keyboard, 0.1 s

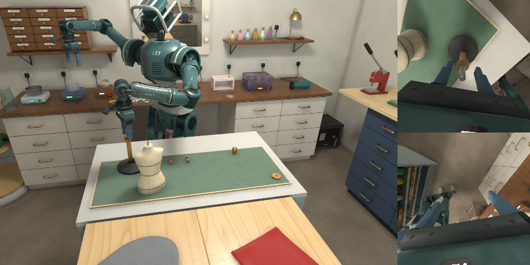R -755 383 1677, 0 100 0, -77 0 64, 110. L -309 552 1064, -1 100 0, -53 0 85, 52. Base. Camera 730, 0 45 89, 100 0 0

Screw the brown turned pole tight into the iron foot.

L> f2 s1 l1 x12
